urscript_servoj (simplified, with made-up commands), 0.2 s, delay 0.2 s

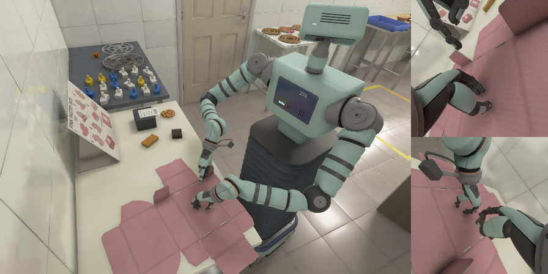R joints 39 34 -47 112 53 -90 66, 451 -69 101, 0 0 -100, 91 42 0, 0, tips 27 65 79, 25 93 101, 4 34 54. L joints 43 21 -48 78 54 -62 16, 517 23 15, 8 6 -99, -64 77 0, 23, tips 13 -22 104, 18 -54 104, 4 -60 105. Torso joints 304. Base. Camera 830 433 871, -44 -60 -67, -83 56 5
right: servoj([0.6773, 0.5897, -0.8212, 1.9463, 0.9337, -1.5710, 1.1579])
right: rq_move(255)
right: set_thumb([0.027, 0.065, 0.079])
right: set_index([0.025, 0.093, 0.101])
right: set_middle([0.004, 0.034, 0.054])
left: servoj([0.7467, 0.3641, -0.8357, 1.3670, 0.9348, -1.0762, 0.2758])
left: rq_move(183)
left: set_thumb([0.013, -0.022, 0.104])
left: set_index([0.018, -0.054, 0.104])
left: set_middle([0.004, -0.060, 0.105])
set_torso([0.304])
set_base([0.000, 0.000, 0.0000])

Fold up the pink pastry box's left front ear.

right: servoj([0.6799, 0.5883, -0.8208, 1.9407, 0.9349, -1.5688, 1.1554])
right: rq_move(29)
right: set_thumb([0.015, -0.006, 0.104])
right: set_index([0.019, 0.090, 0.104])
right: set_middle([0.003, 0.079, 0.106])
left: servoj([0.7370, 0.3589, -0.8429, 1.3366, 0.9210, -1.0407, 0.2507])
left: rq_move(138)
left: set_thumb([0.012, -0.012, 0.106])
left: set_index([0.018, -0.063, 0.106])
left: set_middle([0.004, -0.061, 0.105])
set_base([0.000, 0.000, 0.0001])
